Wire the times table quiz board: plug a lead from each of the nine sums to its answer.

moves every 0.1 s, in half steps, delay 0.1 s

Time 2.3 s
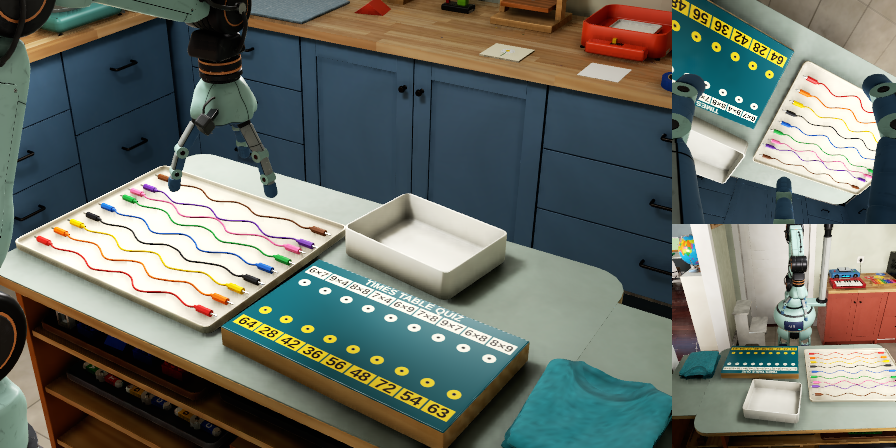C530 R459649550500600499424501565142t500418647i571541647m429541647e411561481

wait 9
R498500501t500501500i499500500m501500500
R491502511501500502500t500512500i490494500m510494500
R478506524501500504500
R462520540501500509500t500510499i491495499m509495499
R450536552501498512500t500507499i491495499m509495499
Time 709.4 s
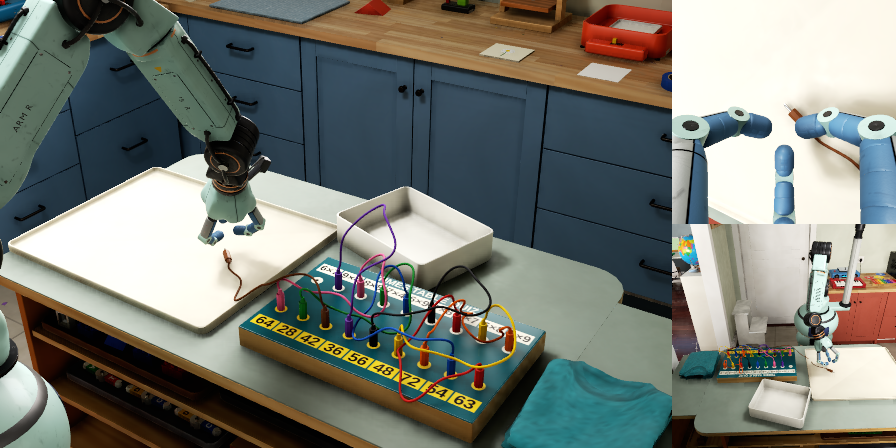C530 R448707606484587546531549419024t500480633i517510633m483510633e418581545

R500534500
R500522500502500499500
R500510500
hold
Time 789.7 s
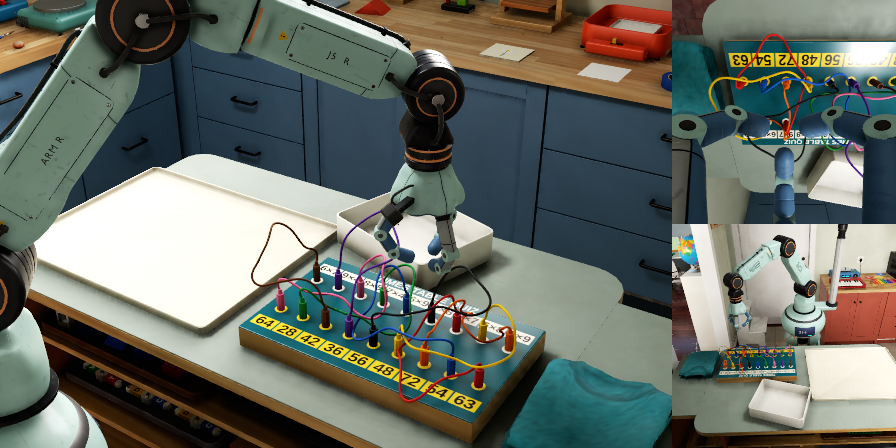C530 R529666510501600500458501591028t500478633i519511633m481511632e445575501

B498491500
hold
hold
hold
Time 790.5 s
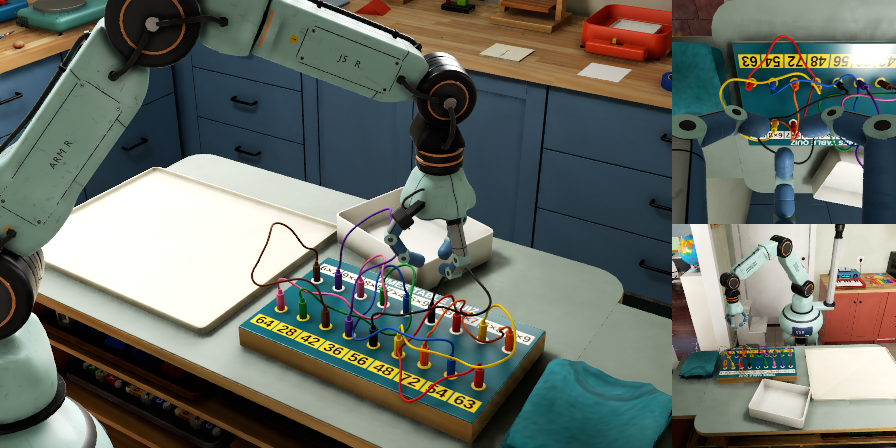C530 R531666508501600500458501591028t500478633i519511633m481511632e448575497

R500508496500516500500t500502499i498499499m501499499
R501518490500534500500t500506497i494496496m506496497
R502530483500558500500t500503499i497498499m502498499
R503540476503580501500t500505498i493496497m507496497
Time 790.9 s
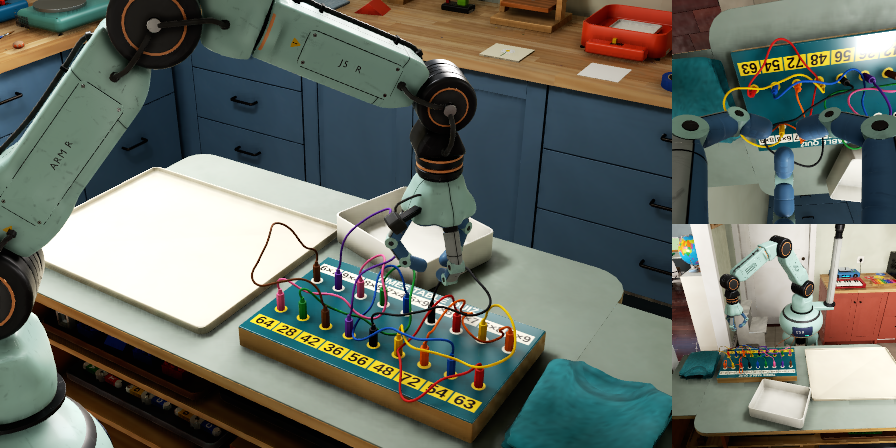C530 R531669506501600499476501597021t500481631i516509630m484509631e449575497

R502546474503590501500t500500501i500500501m501500501
R502548474500590500500t500498501i503501502m498502502
R505552479500574500500t500497502i504502503m496502503
R508556486500556500500
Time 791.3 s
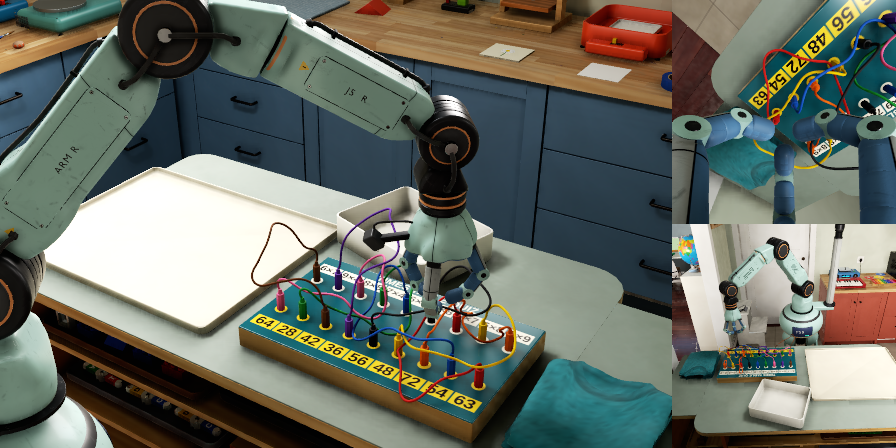C530 R532679501500600500539500592020t500481632i516509631m485509631e452577496

R515556499500532500500
R518554508500512500500
R518548515
R517538518
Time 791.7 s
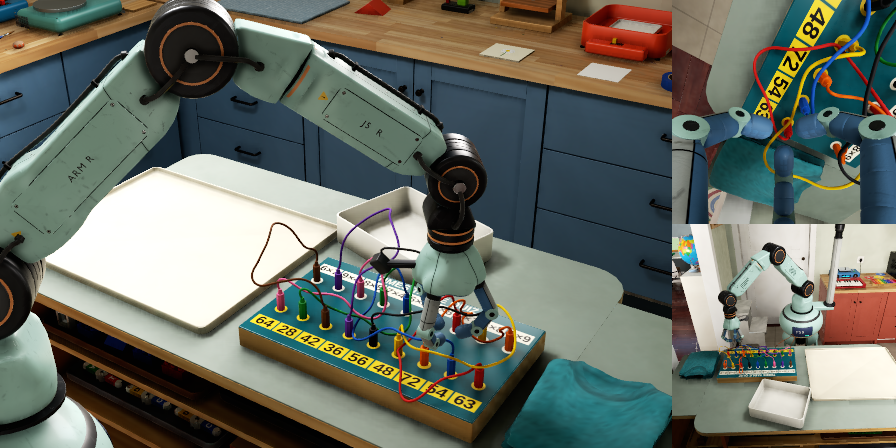C530 R535691501500600500558500582023t500480633i517510633m483510633e458583496

R513524516
R508514511
R504506507
R501502502
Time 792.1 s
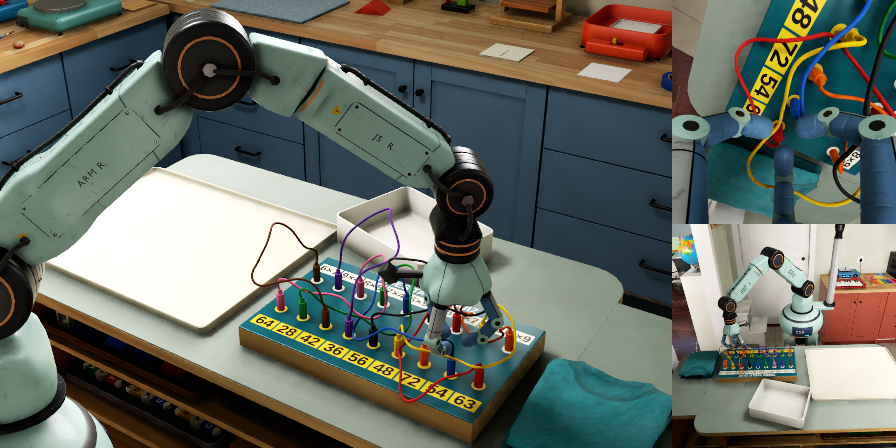C530 R537696504500600500558500582023t500480633i517510633m483510633e462588497

hold
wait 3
R500498500
hold
hold
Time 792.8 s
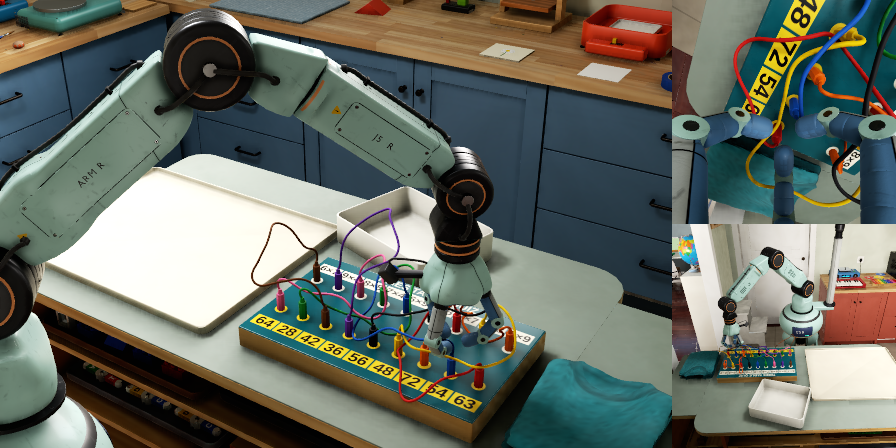C530 R537696504500600500558500582023t500480633i517510633m483510633e462588497

hold
R504504507
R508506514
R511508517
R511510517
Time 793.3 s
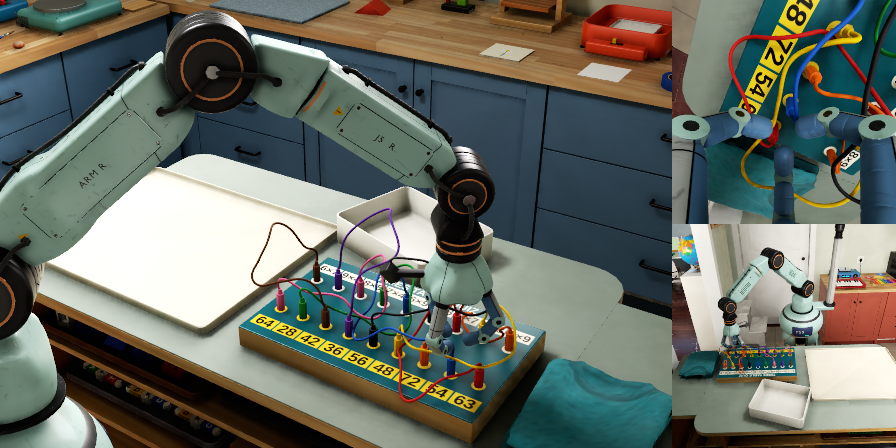C530 R538697505500600500558500582023t500480633i517510633m483510633e463589498

R509514513
R506518511
R501518506
R499518503
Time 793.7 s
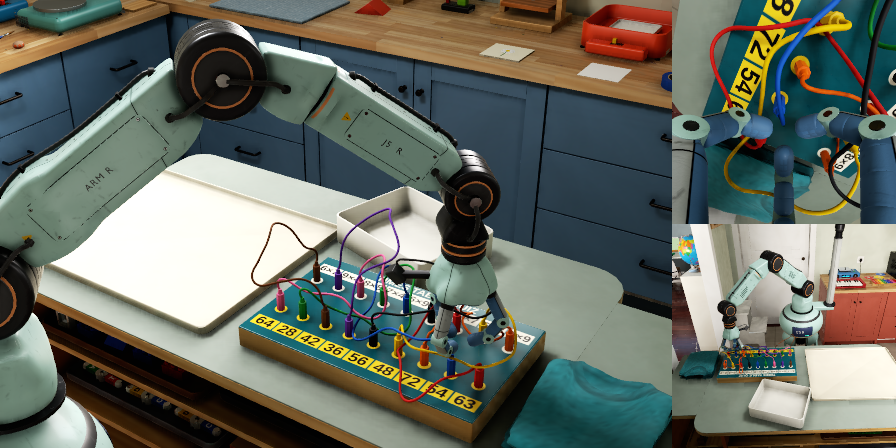C530 R540700508500600500557500582023t500480633i517510633m483510633e465592499

R497518499
R496516497
R495516496
R494516497
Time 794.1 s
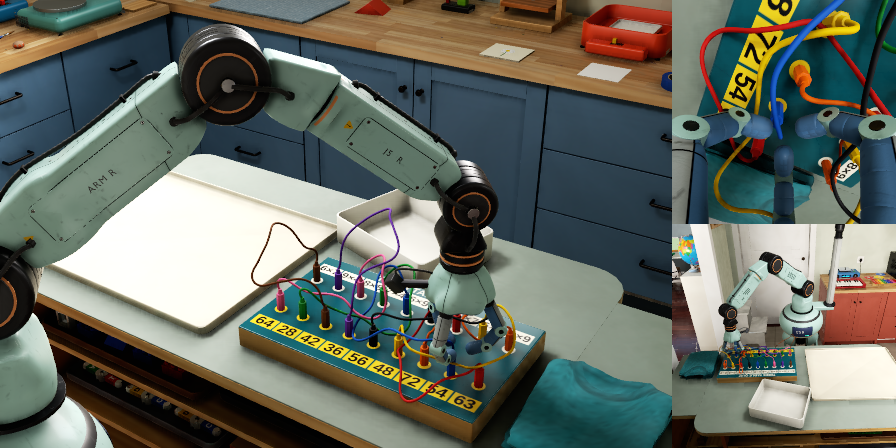C530 R540704509500600500557500582023t500480633i517510633m483510633e466593500

R494516497
R495514496
R497514495
R495512496
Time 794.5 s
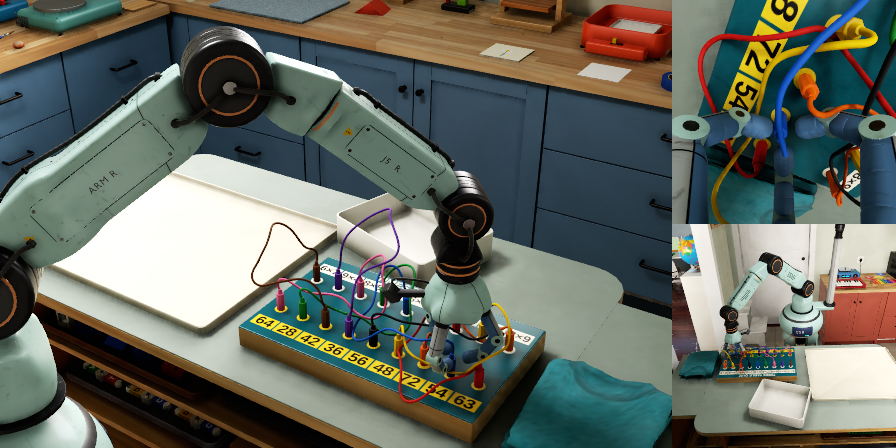C530 R539707508500600500558500582023t500480633i517510633m483510633e466594500

R496510497
R499506498
R500504500
hold
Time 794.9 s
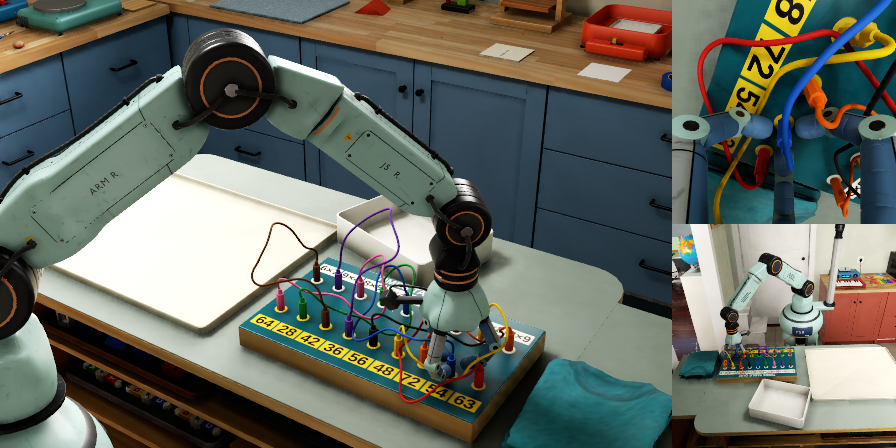C530 R538709507500600500557500582023t500480633i517510633m483510633e467595499

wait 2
Rt500502499i498499499m502499499
R498500501t500507497i492495495m508495495
Rt500505500i496498500m504498500
Rt500503501i497498501m503499501
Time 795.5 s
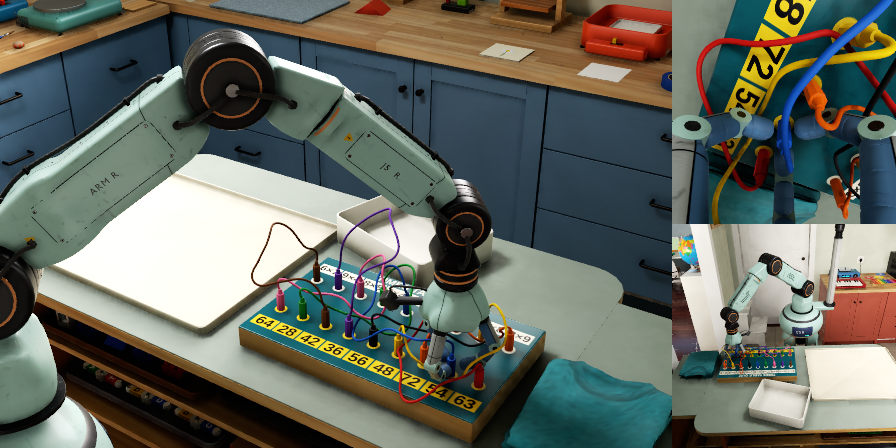C530 R538709507500600500558500582018t500483631i515508631m485508631e467595500

Rt500502502i498499502m498502502
Rt500503501i497498501
Rt500499500i496498500
Rt500501499i498499499m501499499
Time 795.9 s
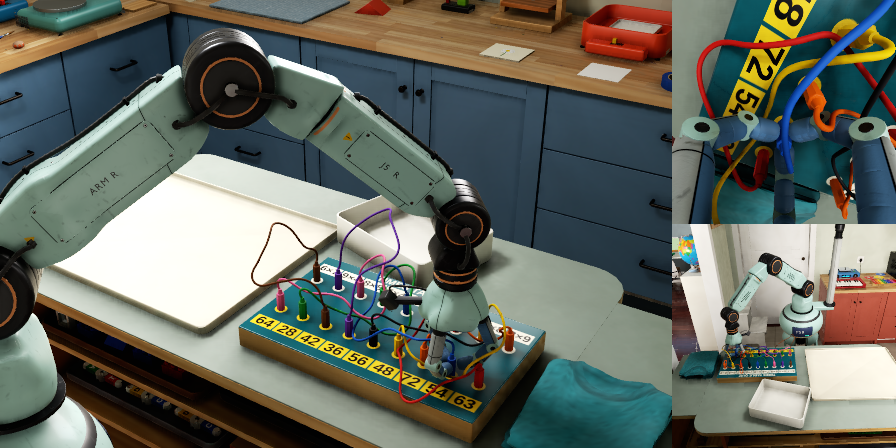C530 R538709507500600500558500582012t500487633i511507633m486508632e467594500

Rt500509494i488493490m512492492
Rt500516490i482489483m519488485
Rt500512492i485491487m515491489
Rt500514490i483489484m517490486
hold
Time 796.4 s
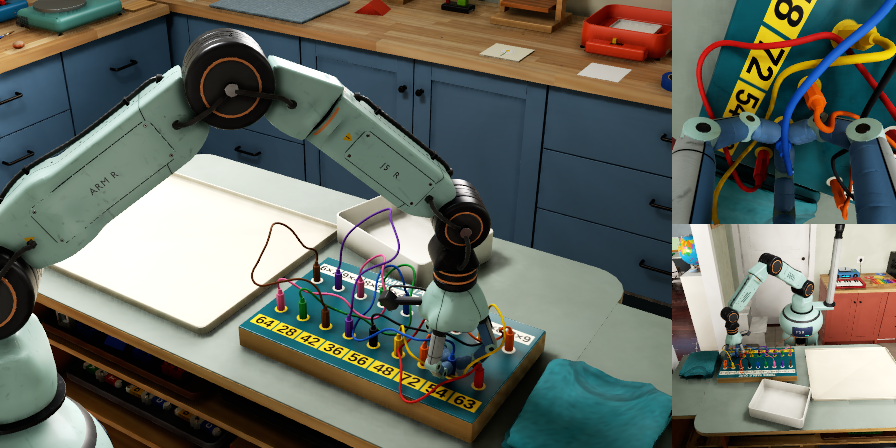C530 R538709507500600500558500582008t500489632i509506632m489507631e467594500

hold
hold
R500498500
hold
hold
R500496500i482489484
hold
Rt500516488i480488481m520488483
Rt500518486i478486478m522487480
Rt500520484i476485474m524486477
Rm524486476
hold
R500496500t500520483
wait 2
R499500498t500518485i477486477m522487479
R497502499t500509492i487492488m513492489
Rt500496499i502500498m499500499
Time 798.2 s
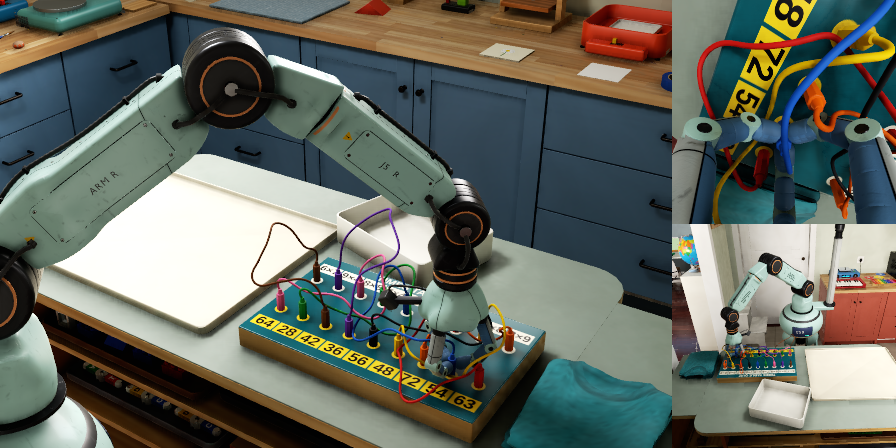C530 R538709507500600500558500582007t500489632i509506633m489507632e467594500

Rt500491501i508504500m494503501
Rt500491501i509505501m493503502
Ri508504501m494503502
Rt500498500i506503501m498501501
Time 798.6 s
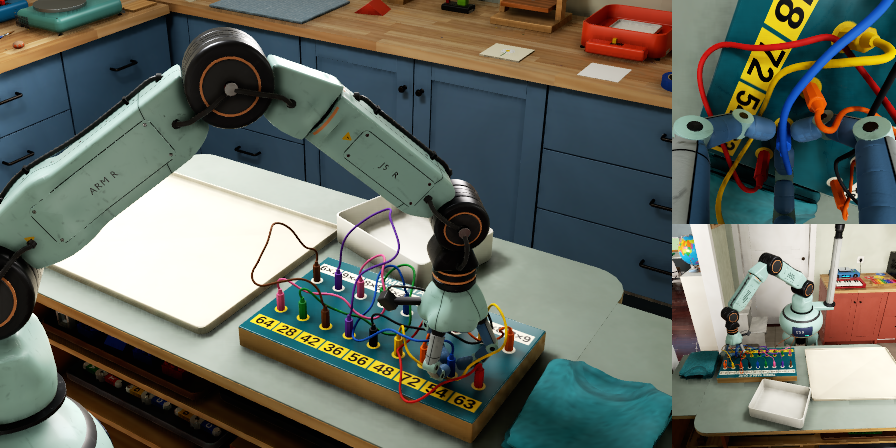C530 R537709507500600500558500582019t500482633i515509632m485509632e467594500

Rt500501500
Rt500501500
Ri501500500
R503492501i500499500
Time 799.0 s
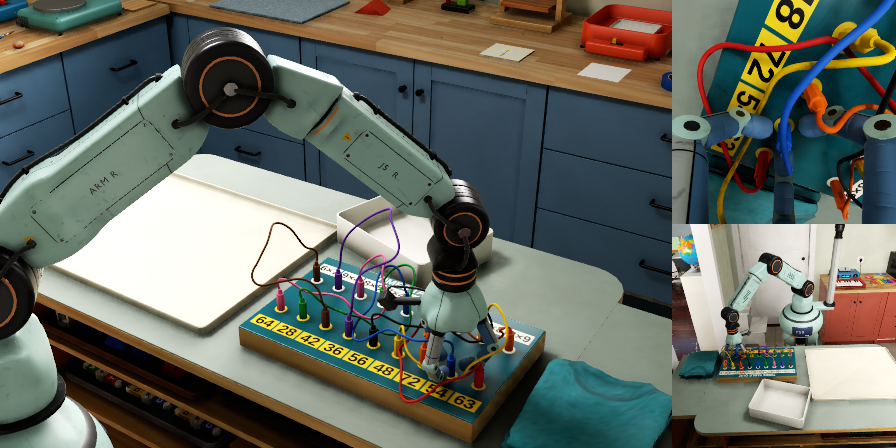C530 R537709507500600500558500582026t500481633i520512633m482510633e467594500

R504484503i499499500
R504480503i498499500
R505478504i498499500
R506474503i498499500
